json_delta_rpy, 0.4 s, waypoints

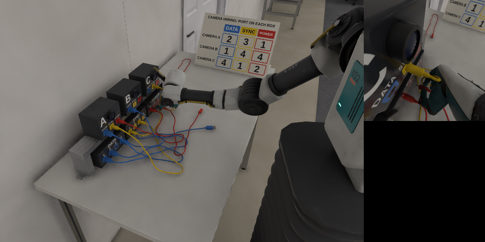R 545 -533 22, 44 12 -89, -28 -93 -26, 1, tips 17 34 107, 19 56 109, 7 44 66, -10 42 59, -21 40 54. Base. Camera 356 435 722, 8 -78 -62, -99 -11 1

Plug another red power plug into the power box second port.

{"arm": {"position": {"x": -6.6, "y": 1.5, "z": 0.2}, "rotation": {"roll": 0.1, "pitch": 0.0, "yaw": 0.0}, "grip": 0.00, "thumb": {"thumb_x": 0.7, "thumb_y": 4.7, "thumb_z": -2.0}, "index": {"index_x": 0.9, "index_y": -5.0, "index_z": -2.9}, "middle": {"middle_x": 0.0, "middle_y": 0.0, "middle_z": 0.2}, "ring": {"ring_x": -0.1, "ring_y": 0.1, "ring_z": -0.5}, "little": {"little_x": 0.6, "little_y": 0.1, "little_z": 0.1}}, "base": {"forward": -0.1, "left": 0.0, "turn_left": 0.0}}
